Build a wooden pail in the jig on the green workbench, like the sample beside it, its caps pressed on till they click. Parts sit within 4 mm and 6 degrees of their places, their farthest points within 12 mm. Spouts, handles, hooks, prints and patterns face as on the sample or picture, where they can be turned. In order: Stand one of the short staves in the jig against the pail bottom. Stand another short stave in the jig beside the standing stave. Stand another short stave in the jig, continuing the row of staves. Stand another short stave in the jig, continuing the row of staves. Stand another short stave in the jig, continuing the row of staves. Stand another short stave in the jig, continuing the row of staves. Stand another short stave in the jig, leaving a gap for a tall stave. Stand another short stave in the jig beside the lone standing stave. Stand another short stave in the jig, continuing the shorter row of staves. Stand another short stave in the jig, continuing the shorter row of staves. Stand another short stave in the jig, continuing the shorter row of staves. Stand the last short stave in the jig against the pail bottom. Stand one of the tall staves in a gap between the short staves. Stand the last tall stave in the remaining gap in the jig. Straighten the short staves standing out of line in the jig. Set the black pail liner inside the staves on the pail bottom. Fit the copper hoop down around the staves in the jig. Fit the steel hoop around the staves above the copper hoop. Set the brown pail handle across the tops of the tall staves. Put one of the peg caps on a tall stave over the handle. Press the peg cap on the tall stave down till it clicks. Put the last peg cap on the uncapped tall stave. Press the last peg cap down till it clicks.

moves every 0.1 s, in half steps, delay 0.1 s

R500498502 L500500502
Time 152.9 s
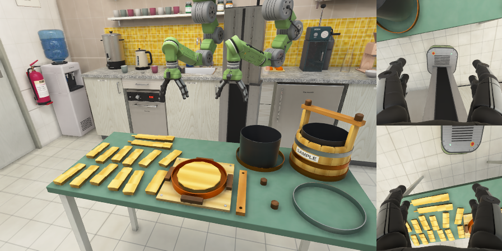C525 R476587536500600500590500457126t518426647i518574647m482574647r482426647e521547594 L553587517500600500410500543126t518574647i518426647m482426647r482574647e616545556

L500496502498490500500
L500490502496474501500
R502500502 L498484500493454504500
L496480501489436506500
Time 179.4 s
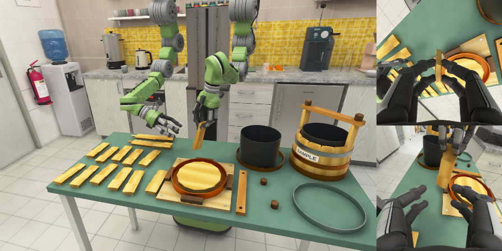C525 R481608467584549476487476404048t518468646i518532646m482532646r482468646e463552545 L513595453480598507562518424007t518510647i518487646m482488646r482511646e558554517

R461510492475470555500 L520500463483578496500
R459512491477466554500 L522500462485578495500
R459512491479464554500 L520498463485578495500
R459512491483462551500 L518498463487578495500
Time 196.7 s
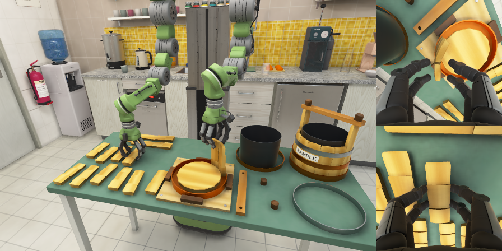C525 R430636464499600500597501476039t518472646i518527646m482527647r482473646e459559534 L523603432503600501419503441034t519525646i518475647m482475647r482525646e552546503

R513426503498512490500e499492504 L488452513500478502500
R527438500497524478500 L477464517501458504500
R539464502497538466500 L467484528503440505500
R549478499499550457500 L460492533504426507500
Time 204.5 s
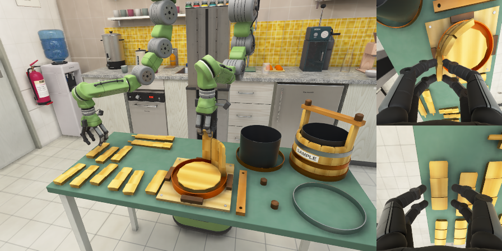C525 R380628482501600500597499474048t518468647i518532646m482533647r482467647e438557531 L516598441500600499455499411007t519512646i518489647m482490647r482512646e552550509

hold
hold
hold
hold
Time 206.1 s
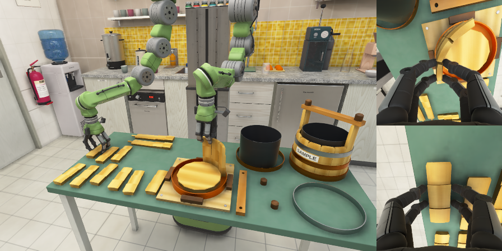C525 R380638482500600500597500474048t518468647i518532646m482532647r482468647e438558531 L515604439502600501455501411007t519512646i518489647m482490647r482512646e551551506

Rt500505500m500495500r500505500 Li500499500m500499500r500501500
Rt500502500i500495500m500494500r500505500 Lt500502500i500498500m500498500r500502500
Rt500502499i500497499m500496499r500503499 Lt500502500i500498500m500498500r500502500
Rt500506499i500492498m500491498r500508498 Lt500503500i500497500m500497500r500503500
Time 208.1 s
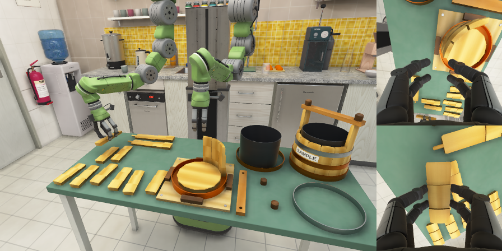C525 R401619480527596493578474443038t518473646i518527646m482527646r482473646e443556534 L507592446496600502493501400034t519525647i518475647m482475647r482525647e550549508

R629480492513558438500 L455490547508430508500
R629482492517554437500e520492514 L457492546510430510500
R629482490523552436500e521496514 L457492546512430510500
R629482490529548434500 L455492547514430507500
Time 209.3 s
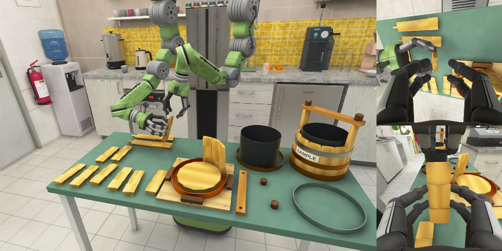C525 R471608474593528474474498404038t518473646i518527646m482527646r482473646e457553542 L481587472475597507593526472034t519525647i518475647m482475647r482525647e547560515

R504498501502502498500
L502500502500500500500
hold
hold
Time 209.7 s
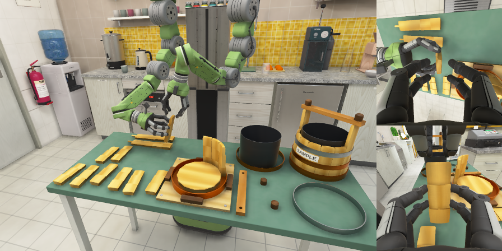C525 R472608474593526474473500404038t518473646i518527646m482527646r482473646e457553542 L480587472475597507593526474034t519525647i518475647m482475647r482525647e547560515

L496518501t500495500i500506500m500506500r500495500
L492538502502502502500
L493536504t500495500i500506500m500506500r500495500
L497522503t500495500i500506500m500506500r500495500
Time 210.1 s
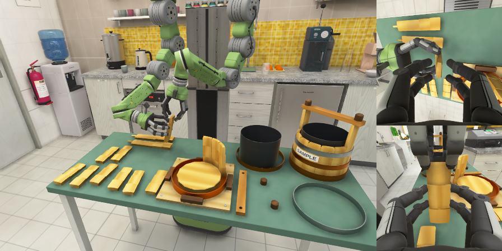C525 R472608474593526474473500404038t518473646i518527646m482527646r482473646e457553542 L479593472475596508593527473025t519521647i518479647m482479647r482521647e547561515

Lt500495500i500506500m500506500r500495500
L502502502t500495500i500506500m500506500r500495500
Lt500495500i500507500m500506500r500495500
Lt500495500i500507500m500506500r500495500
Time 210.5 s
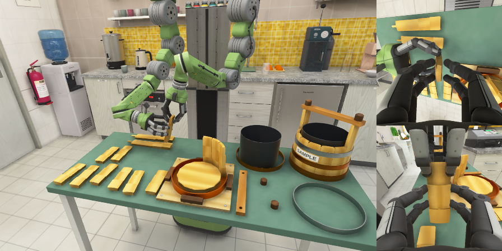C525 R472608474593526474473500404038t518473646i518527646m482527646r482473646e457553542 L478595472474596508593527473013t519515647i518485647m482485647r482516647e548562515

Lt500495500i500507499m500506499r500495500
Lt500499500i500501499m500502499r500495500
Lt500497499i500506498m500505498r500497499
Lt500493497i500511496m500510496r500492497
Lt500490495i500516493m500515493r500488494
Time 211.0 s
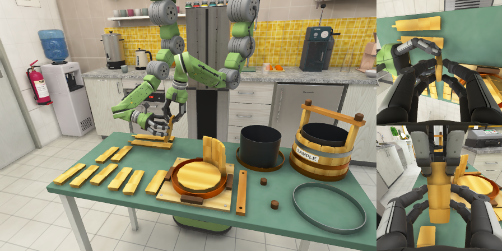C525 R472608474593526474473500404038t518473646i518527646m482527646r482473646e457553542 L478594472474596508593527473009t519513647i518488648m482487647r482513647e548562515

Lt500489495i500517493m500516493r500487494
Lr500487494
Lt500490496i500516493
Rt500507498i500491498m500491498r500510497
Rt500502499i500497499m500497499r500504499
Rt500499500i500501500m500501500r500499500
Rt500499500i500501500m500501500r500499500
Rt500498500i500502500m500501500r500498500
Rt500498500i500502500m500502500r500498500
Rt500497500i500503500m500503500r500497500
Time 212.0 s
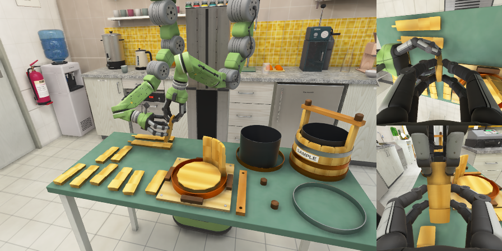C525 R472608474593526474473500404042t518471646i518529646m482529646r482471646e457553542 L478595472474596508593527473007t519512647i518489647m482489647r482512646e548562515

Ri500502500
R498498502 L502498502
R479492507 L514498499
R456488512498498502500i500501500m500501500 L525498494498502500500
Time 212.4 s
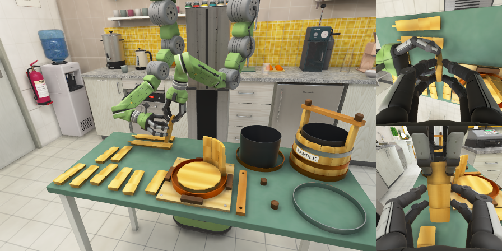C525 R472608474593526474473500404047t518468646i518532646m482532646r482468646e457553542 L478595472474596508593527473007t519512647i518489647m482489647r482512646e548562515

R437488512490496512500 L528498490496510499500
R428494510483492526500 L527498484493520497500
R420502501473484543500 L526500478491532496500
R417510494465476557500 L525502474489544494500
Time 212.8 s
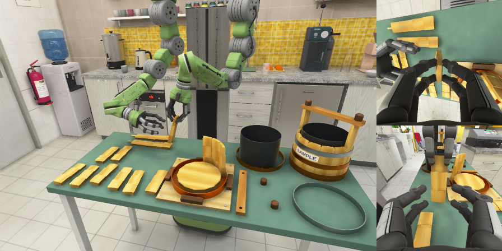C525 R460607476591533474476492403048t518468646i518532646m482532646r482468646e452551540 L484594470476597507590525466007t519512647i518489647m482489647r482512646e550562516

R414512490461468566500 L526502470484552491500
R412514491464462567500r500499500 L528500467484556491500
R412514491468458567500e489518486 L529498465486560491500
R412514491471454566500 L529500465486562491500
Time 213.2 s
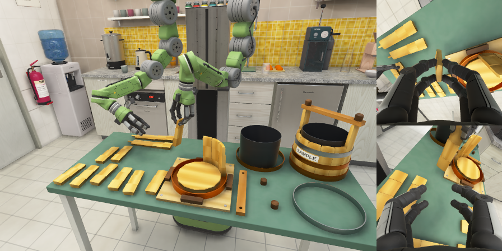C525 R440610475575563480507462408048t518468646i518532646m482532646r482468646e449552538 L489595463483598505573516434007t519512647i518489647m482489647r482512646e549560514

R412514491475448565500 L529502465488562490500
R412514489481444564500 L529500465489560488500
R413516488487442560500 L530500467489560488500
R414516490491440559500 L528500467492558490500
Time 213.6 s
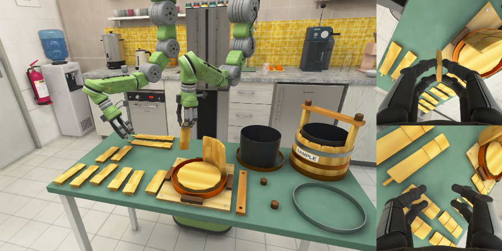C525 R420614473546588488557461428048t518468646i518532646m482532646r482467646e447555535 L495595455492600503538505408007t519512647i518489647m482489647r482512646e547557510

R418516491498440556500 L526502470494550491500
R426518492503444551500 L525502472496540493500
R445526494504458538500 L526508470497524495500
R467538497504472526500 L528512467498512498500
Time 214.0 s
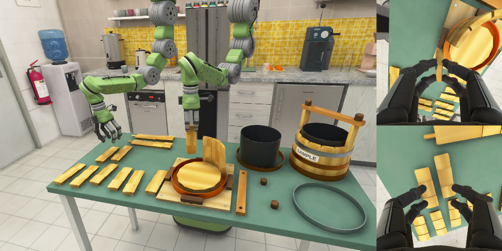C525 R401618471512599498591488461048t518468646i518532646m482532646r482467646e445557530 L500596449499600500503500400007t519512647i518489647m482489647r482512646e546554508

R485548499501486514500 L525512474
R498552500499494506500 L518508482m500514494
R504534501 L512502489
R504512501
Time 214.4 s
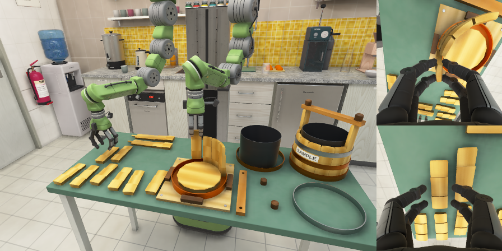C525 R396628470501600500597499474048t518468646i518532646m482532646r482467646e446559529 L505599443500600499497499400007t519512647i518489647m482489647r482512646e547554505

hold
hold
R503510503500502500500 L503506497503498497500
R503524505 L505512493505498497500
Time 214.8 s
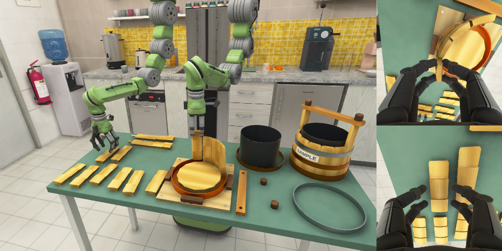C525 R396630470500600500597500474048t518468646i518532646m482532646r482467646e446559529 L505599442500600499497499400007t519512647i518489647m482489647r482512646e547554505

R503532505500502500500 L503516493
R501532504 L502518498502500500500
R500524502 L502520502
R502514502 L502518502
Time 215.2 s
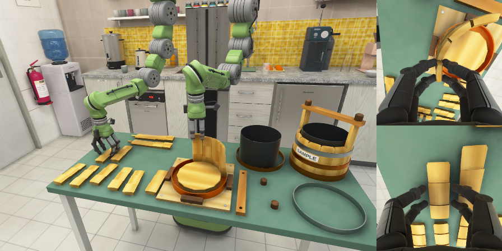C525 R396636471500600500596500473048t518468646i518532646m482532646r482467646e445560529 L506602441502600502498502400007t519512647i518489647m482489647r482512646e546554503

L503510503
hold
hold
hold
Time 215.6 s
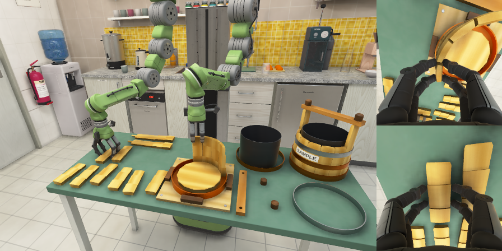C525 R396638471500600500596500473048t518468646i518532646m482532646r482467646e445560529 L506605441502600502498502400007t519512647i518489647m482489647r482512646e546555503

Rt500502500i500498500m500498500r500502500 Lt500492497i500512495m500510496r500490496
Rt500504500i500496500m500495500r500505500 Lt500497499i500504499m500504499r500497499
Rt500505500 Lt500501500i500499500m500499500r500501500
Rt500504500i500496500m500495500r500504500 Lt500501500i500499500m500499500r500501500
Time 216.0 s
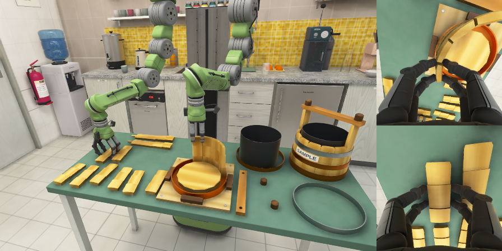C525 R396638471500600500596500473044t518470646i518530646m482530646r482470646e445560529 L506605441502600502498502400008t519512647i518488648m482489647r482513647e546555503

Rt500501500i500496500m500499500r500505500 Lt500502500i500498500m500498500r500502500
Rt500502500m500497500r500503500 Lt500502500i500498500m500498500r500502500
Rt500506499i500492498m500491498r500508498 Lt500506500i500493500m500493500r500506500
Rt500509498i500487497m500486497r500513497 Lt500510500i500488499m500489500r500511500
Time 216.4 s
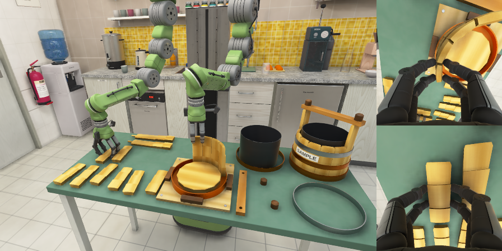C525 R396638471500600500596500473041t518472647i518529647m482529647r482472647e445560529 L506605441502600502498502400013t519515647i518486648m482486647r482515647e546555503

Rt500509497m500486496r500513496 Lt500509500m500489500
hold
Ri500488497
Rt500508498r500512497 Li500499500
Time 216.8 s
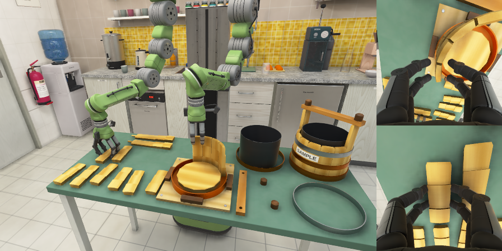C525 R396638471500600500596500473039t518473646i518528646m482527646r482473646e445560529 L506605441502600502498502400033t519524647i518475647m482475647r482525647e546555503

R502494502 L502496502
R502474502 L502482502
R502450502 L502464502
R511430502499504496500 L499448504498506500500
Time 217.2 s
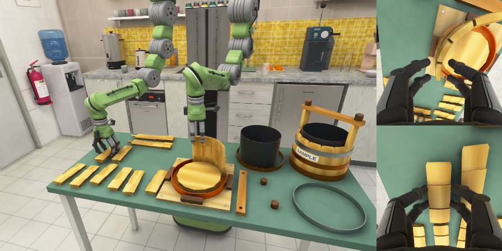C525 R396635471500600500596500473039t518473646i518528646m482527646r482473646e446560529 L506602441502600502498502400034t519525647i518475647m482474647r482525647e546554503

R523426503502510489500 L496444509498512502500
R546440502505522478500 L490460521499524506500
R568462501507532466500 L482478529500536508500
R590478501512542452500 L472490539498550509500
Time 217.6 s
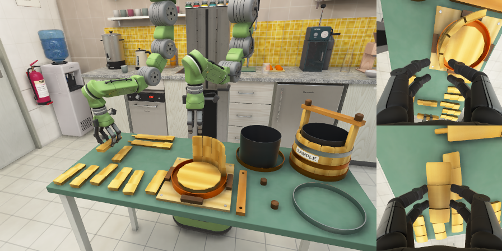C525 R403622471511599501592490462039t518473646i518528646m482527646r482473646e446558530 L504593444499600501486501401034t519525647i518475647m482474647r482525647e546551504

R607480501519550445500 L465490547496562511500
R615478503526552441500 L462490551495568513500
R619478502531550438500 L463488553493568514500
R621478502538548438500 L463490553493568514500
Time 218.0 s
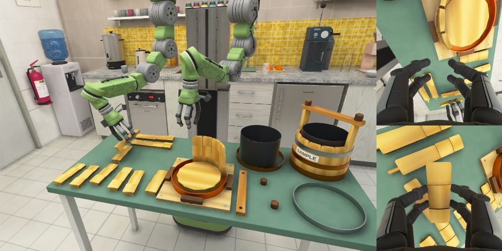C525 R426617471548588504565468431039t518473646i518528646m482527646r482473646e445554528 L496591453491600500444495417034t519525647i518475647m482474647r482525647e548552510

R621478502542544440500e494474481 L462490551491568514500
R624480503548540440500e495482479 L462490551488568513500
R621482502551536442500 L462490551487566513500
R611482502550528446500 L466492549486560511500
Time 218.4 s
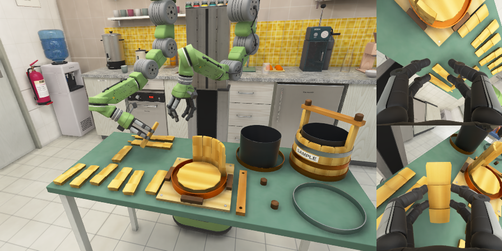C525 R452612472581558507527475407039t518473646i518528646m482527646r482473646e445548525 L487589464482598499412483455034t519525647i518475647m482474647r482525647e550552516

R597484503545522451500 L471492543488554511500
R572486502533514464500e504504483 L478492531490540508500
R550492503523508476500e507514494 L486494521493526506500
R527496502512504487500 L494498511497512503500
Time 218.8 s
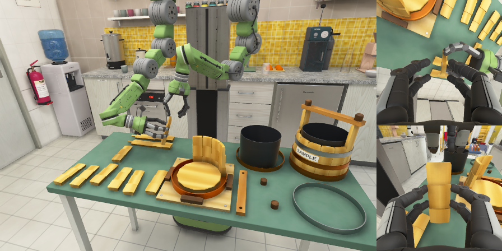C525 R470609472595530508509497400039t518473646i518528646m482527646r482473646e445546521 L481588471475597497404475489034t519525647i518475647m482474647r482525647e552553520

hold
L502498502
hold
L502502502t500496500i500503500m500504500r500497500
L498520500502500500500t500494500i500505500m500506500r500495500
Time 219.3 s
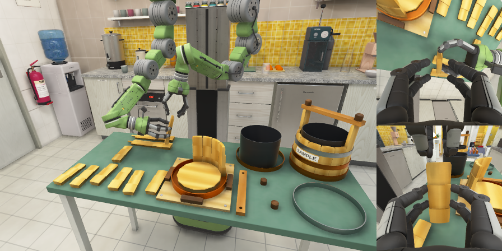C525 R472609472596526508508500400039t518473646i518528646m482527646r482473646e446548520 L480588472474597498404474493034t519525647i518475647m482474647r482525647e552554520

L494536501504498501500t500494500i500505500m500506500r500495500
L494534501t500494500i500505500m500507500r500495500
L496522501t500494500i500505500m500507500r500495500
Lt500494500i500505500m500507500r500495500
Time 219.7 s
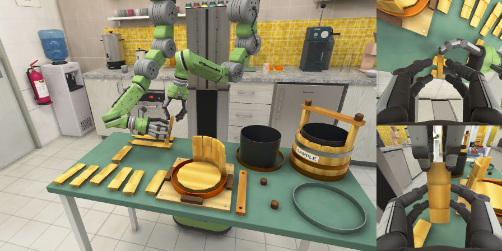C525 R472609472596526507508500400039t518473646i518528646m482527646r482473646e446548520 L479593472474597499404474491022t519518647i518480647m482480647r482521647e552555520

Lt500494500i500505500m500507500r500495500
Lt500494500i500505500m500507500r500495500
Lt500499499i500505500m500507499r500495500
L500500502i500506500m500502499r500495500
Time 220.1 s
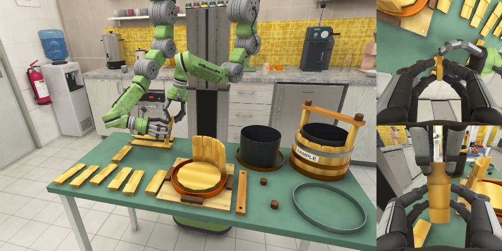C525 R472609472596526507508500400039t518473646i518528646m482527646r482473646e446548520 L478595472474597499404474491011t519512648i518485647m482487648r482515647e552556520

Li500506500r500495500
Lt500496499i500502499m500505498r500497499
Lt500493498i500507497m500511496r500493497
Lt500489496i500512494m500516493r500488494
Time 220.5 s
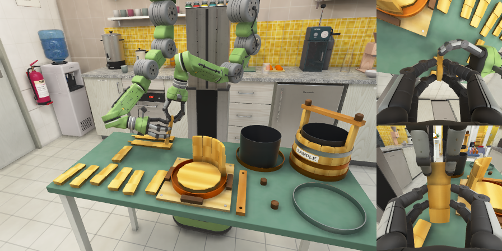C525 R472609472596526508508500400039t518473646i518528646m482527646r482473646e446548520 L478595472474597499404474491009t519513647i518488648m482487648r482512647e552556520

Lt500489496i500514494m500518493r500486494
Lm500517493
Li500513494
Rt500506499i500491498m500490498r500509498
Rt500502499i500497499m500497499r500503499
Rt500499500i500501500m500501500r500499500
Rt500499500i500501500m500501500r500499500
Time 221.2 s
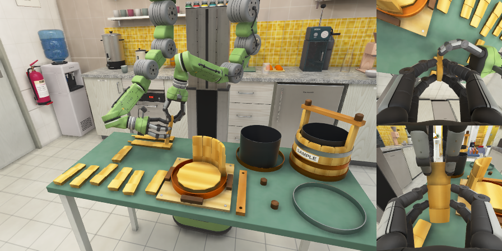C525 R472609472596526508508500400039t518472646i518528646m482528646r482472646e446548520 L478595472474597499404474492007t519511647i518489647m482489647r482512647e552556520

Rt500498500i500502500m500502500r500498500
Rt500498500i500502500m500502500r500498500
Rt500497500i500503500m500503500r500497500
Rt500498500i500502500r500498500
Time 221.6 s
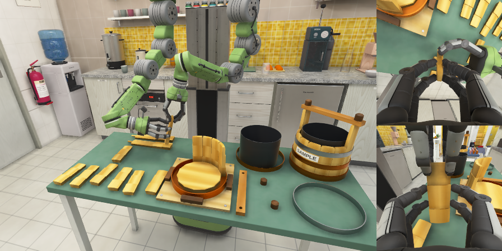C525 R472609472596526508508500400044t518470646i518530646m482530646r482470646e446548520 L478595472474597499404474491007t519511647i518488647m482489647r482512647e552556520

R498498500 L504498501
R482492500t500499500 L515498503
R461488498498500502500i500501500m500501500r500499500e477488489 L527498502500502500500
R442488498492498510500e474490493 L528500496498508498500e512490508
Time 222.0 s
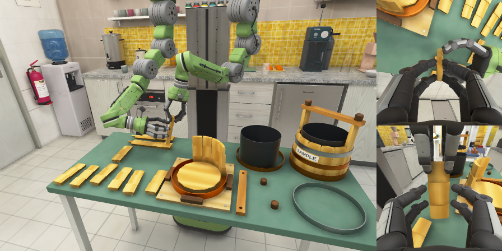C525 R469608471596526507508500400047t518468646i518532646m482532646r482468646e445547520 L480595472474597499404474491007t519511647i518488647m482489647r482512647e553556521

R434492500482494518500e480492500 L522500489495516495500e504488499
R435498502468488530500 L514498479492528493500
R439508503458480542500 L509500467492540492500
R437512504454474549500e519512529 L507498457489550488500
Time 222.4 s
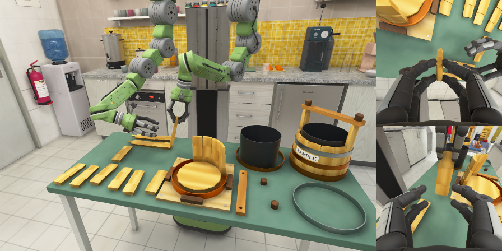C525 R455608471590542507515484402048t518468646i518532646m482532646r482468646e441546520 L484595469477597500403477507007t519511647i518488647m482489647r482512647e554554521

R437512504452470552500e521518528 L508500453489556486500
R435514504454464553500 L508498451489560488500
R435514504459460554500 L510500451491562488500
R437514502463456553500 L509498449493562487500
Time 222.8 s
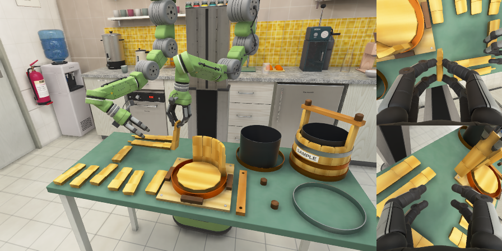C525 R440612472566575505546465419048t518468646i518532646m482532646r482468646e446550527 L485595459486599500413488547007t519511647i518488647m482489647r482512647e548550514

R437514502467454552500 L508500451495560487500
R437516504473452553500 L508498453495558489500
R439516503477450554500 L509500457495554489500
R443514502483450551500 L512502462498546490500
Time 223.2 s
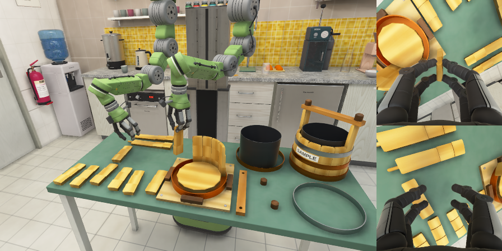C525 R426616472532595503581474448049t518468646i518532646m482532646r482468646e451557532 L487595448496600501440497580007t519511647i518488647m482489647r482512647e541544505

R449516503488456548500 L515504468499534494500
R464528504494466536500 L525506474499520496500i500514494m500515494r500486494
R478542503497478523500 L535510480498510498500
R490550502499490513500 L531510485
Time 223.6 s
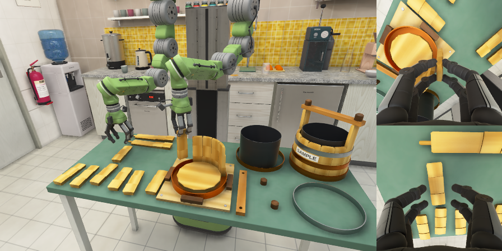C525 R415621472503600501597497476049t518468646i518533646m482532646r482468646e455562536 L491597441501600501459500591007t519511647i518488647m482489647r482512647e539541501

R498546500 L525508490
R502530502 L514504497
hold
hold
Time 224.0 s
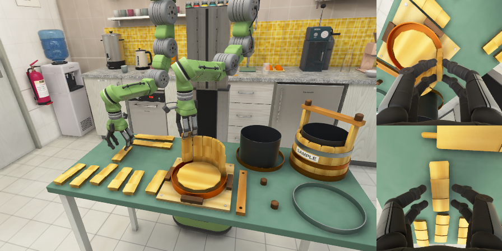C525 R414629472499600500598501478049t518468646i518533646m482532646r482468646e456563537 L495599439501600500460500591007t519511647i518488647m482489647r482512647e541542501

R502498502 L502498502
R502500502 L504500501502500500500
R504510501500496498500 L507504496504500499500
R506524501 L508508492506500501500
R504532501500496498500 L507514494
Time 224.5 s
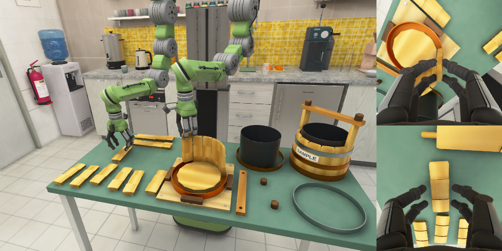C525 R414630472500600500598500479049t518468646i518533646m482532646r482468646e456564537 L496599439501600501460499591007t519511647i518488647m482489647r482512647e541542500

R502532502 L504520499502500500500
R503526503 L503522503
R502516502 L503518503
R502506502 L503510503
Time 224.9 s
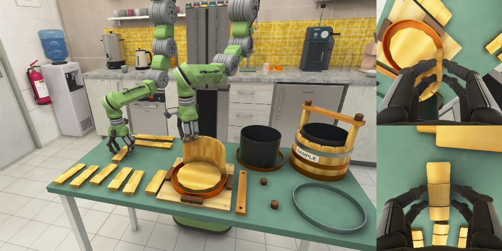C525 R414637472501600500598499481049t518468646i518533646m482532646r482468646e456564536 L496603438501600504460497591007t519511647i518488647m482489647r482512647e541542498

L502502502
hold
hold
Rt500504500i500496500m500495500r500504500 Lt500495498i500507497m500508497r500493497
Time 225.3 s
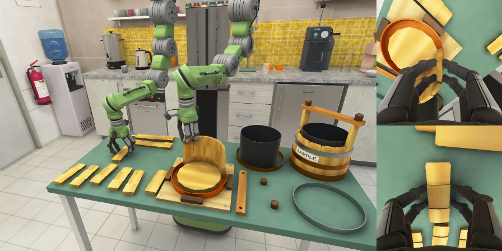C525 R414638472501600500598499481049t518468646i518533646m482532646r482468646e456564536 L496604438501600504459497591007t519511647i518488647m482489647r482512647e541543499

Lt500501500i500501500m500501500r500499500
Rt500504500i500496500 Li500499500m500499500r500501500
Rt500504500i500496500m500495500r500504500 Lt500502500i500498500m500498500r500501500
Rt500500501i500499500m500499500r500501500 Lt500502500i500498500m500498500r500502500
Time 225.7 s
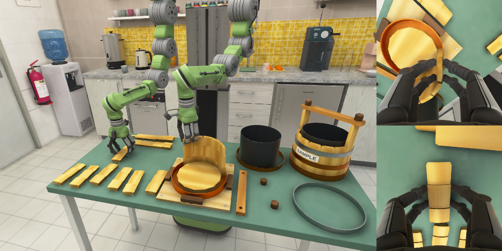C525 R414638472501600500598499481042t518471646i518530646m482529647r482470646e456564536 L496604438501600504459497591010t519513647i518487647m482488648r482513647e541543498

Rt500503499i500494499m500493498r500506499 Lt500503500i500497500m500497500r500503500
Rt500507498i500489497m500488497r500511497 Lt500507500i500492500m500491500r500509500
Rt500509498i500487497m500486497r500514497 Lt500511500i500489500m500488499r500511500
Rt500509498 Lm500490499
